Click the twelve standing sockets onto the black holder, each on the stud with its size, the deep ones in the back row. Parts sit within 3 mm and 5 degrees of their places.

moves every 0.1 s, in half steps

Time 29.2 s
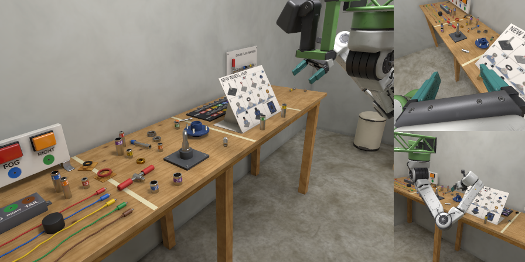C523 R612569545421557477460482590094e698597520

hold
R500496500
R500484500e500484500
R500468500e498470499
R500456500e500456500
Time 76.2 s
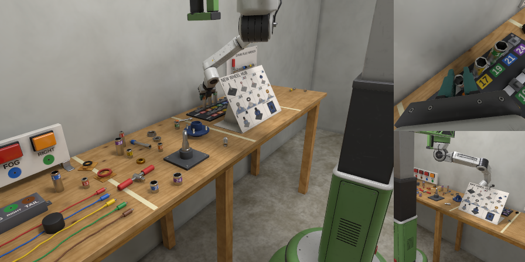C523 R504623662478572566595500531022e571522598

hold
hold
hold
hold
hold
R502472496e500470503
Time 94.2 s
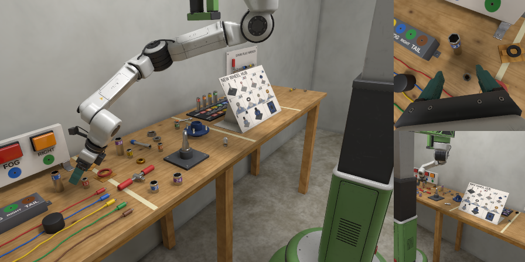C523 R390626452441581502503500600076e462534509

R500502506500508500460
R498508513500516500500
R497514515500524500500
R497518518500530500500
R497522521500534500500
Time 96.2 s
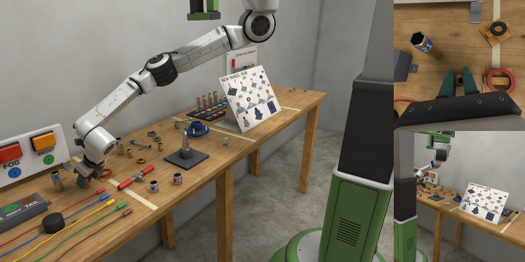C523 R389638458447581525544500590021e467544494

hold
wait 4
R500472500500502500500
R501440502
R509414513500504500500
R522410531502510499500
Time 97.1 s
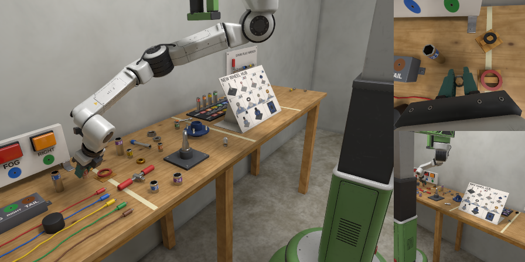C523 R389628459448581526545500589021e463537500

R536428554502522499500
R549456569500532500500
R559480584500538500500e498474565
R566492594502540499500e502482567
R571500600500540497500e506490571
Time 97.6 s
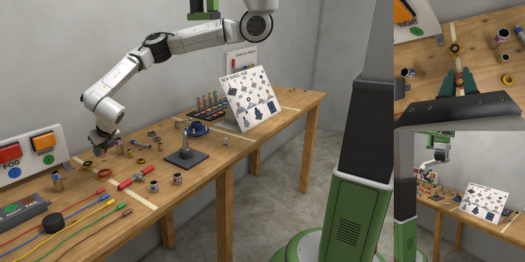C523 R402617477456581539567500574021e461528518

R572502599500538497500
R572500599500538500500
R572500599500540500500
R572500599502540499500
R571500597502540499500
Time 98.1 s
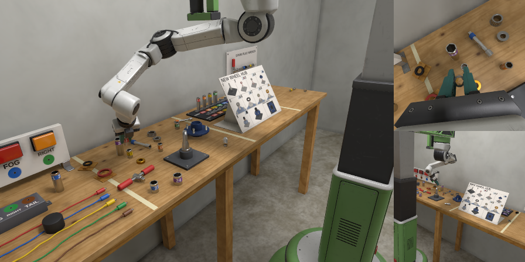C523 R420617503472581551588500548021e466526538

R573502596500538500500
R571502597499538498500
R571500597499538498500
R573500596502538499500
R574500595502538499500
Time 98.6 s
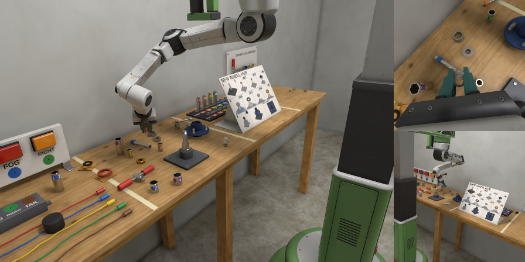C523 R441617531493581558599500512021e476527558

R571500594500538500500
R570498593500536500500
R570498593500532500500e560488567
R567498593502520499500
R566500594
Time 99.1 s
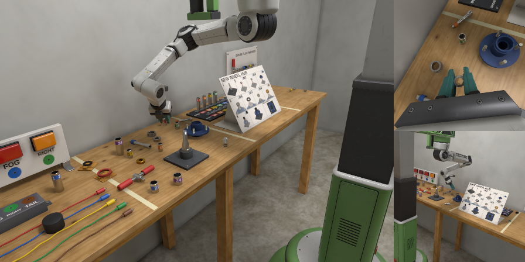C523 R459617555508581558599500487021e491524577

R566500594500502500500
R566498594500502500500
R566498594500502500500e591484556
R567500593500502500500e601494553
R564498593500502500500e602488547
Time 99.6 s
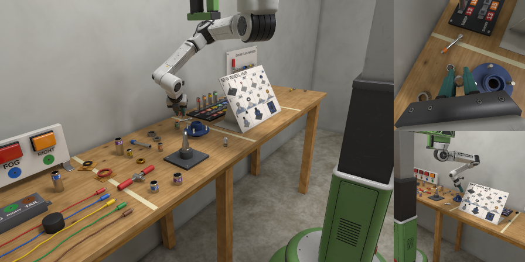C523 R476617580509581558599500485021e514520592

R564498593e588476535
R564498593500502500500e586468529
R566498594500504500500e582470521
R566498594e579466518
R566500594
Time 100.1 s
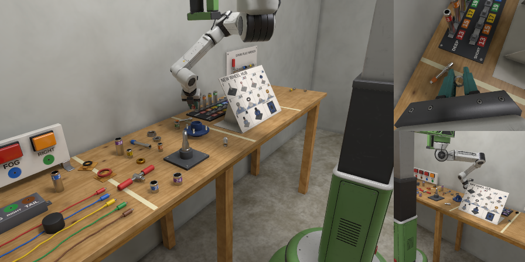C523 R491617602510581557599500483021e537512599

R566498594500502500500
R566500591
R566498594500502500500e589498502
R564502593500502500500e584506499
R558520582
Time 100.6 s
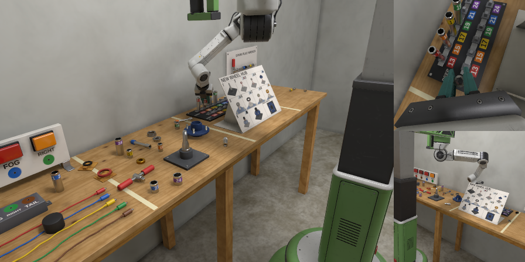C523 R508617626511581557598500481021e558509601

R548536567
R530546540
R513546518
R503528503
R502510499
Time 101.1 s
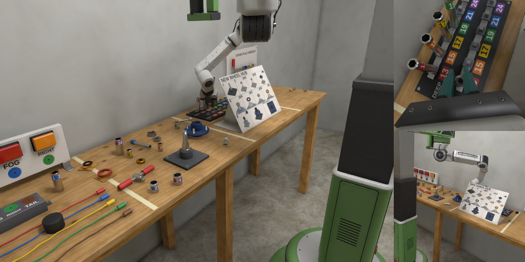C523 R515627636511581557598500481021e563517600

hold
R499500498500502500500
hold
hold
R499506498
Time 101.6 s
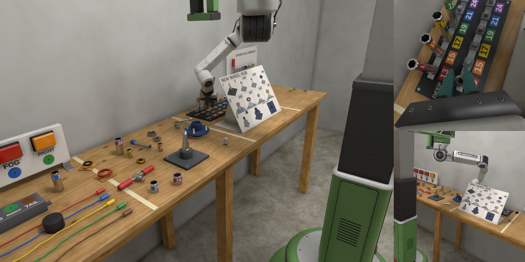C523 R515628636512581557598500480021e563517600

R500514500
R502520499
R502520499
R500520500
R501522502
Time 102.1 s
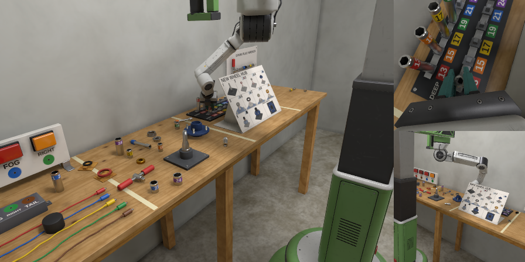C523 R515632636512581557598500480021e562520600

R501524502
R501528502e486518499
R501524502e489514499
hold
hold
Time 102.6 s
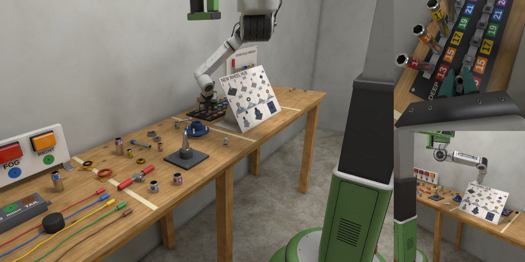C523 R515633636512581558598500480021e560521600

R501512502500498500510e509512498
R501502502500498500509e516512497
R501500502
hold
hold
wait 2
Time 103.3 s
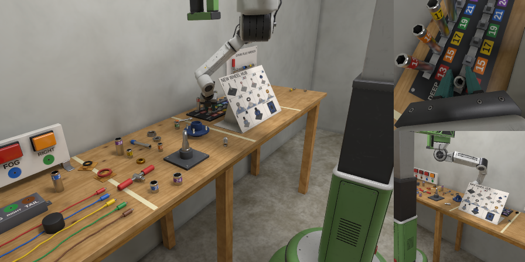C523 R515633636511581558598500481030e563522600

hold
R499472496
R498440489
R494412481
R487406469498500501540
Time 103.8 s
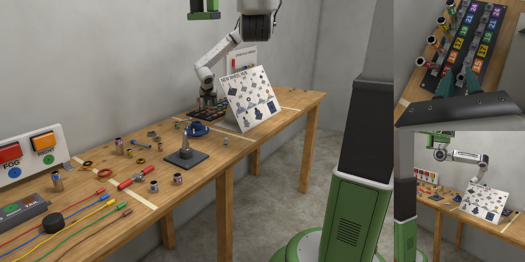C523 R514620633511581558598500481030e565515600

R464424449500490500540e490440501
R444452429500478500540e463460503
R427480415500472500540
R424492412500472500540
R424502409500472500536
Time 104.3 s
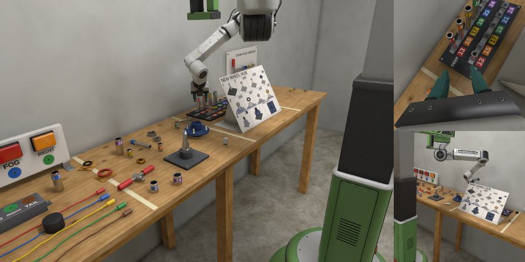C523 R498611613499581559600500501054e557506601

R423498411501472502500e432516501
R421498409501470502500e425516499
R423500408500470500500e424516495
R424500409500472500500e421518492
R424500409500472500500e420520487
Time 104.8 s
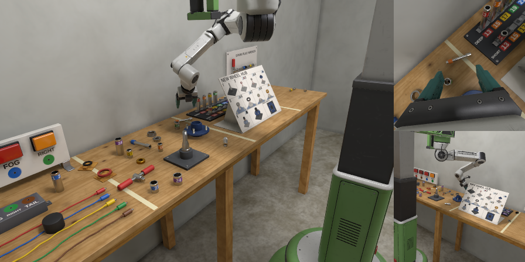C523 R478611590484581557596501527076e538511600

R424498410501472502500e417516484
R424498409501472502500
R424496409501472502500
R426500408500472500500
R423498408500472500500e420516466
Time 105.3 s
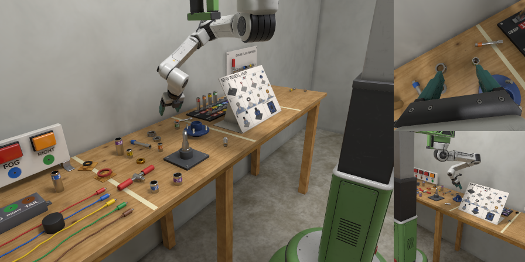C523 R458610566469580551586501550076e517516594

R423498408500472500500e418510460
R424498407501470502500e421506457
R426498408500470503500e428510454
R426498408500472503500e431510451
R426500408500472500500e434512448
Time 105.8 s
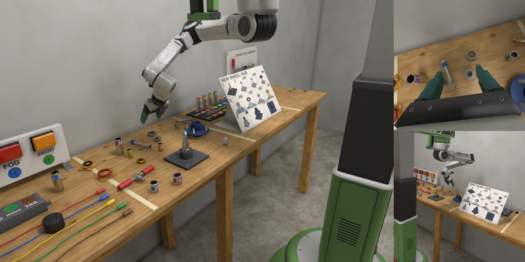C523 R438610542456579542571501571076e497519582

R424498407500470500500e436506444
R426498408500470500500e440504443
R426496405500472503500e443506441
R426498405500472503500e448508440
R427498407501472502500e451508437
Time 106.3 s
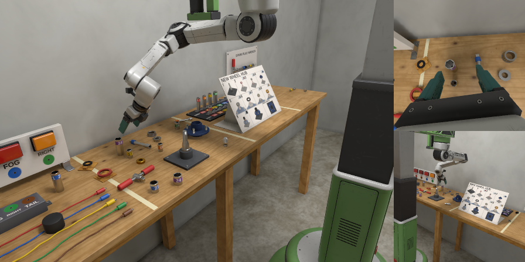C523 R419610517446579530550501587076e481521566

R426498408500472500500e456506440
R427498407500470500500e459508438
R427498407498470501500e462502438
R427496407500472503500
R427496407501472502500
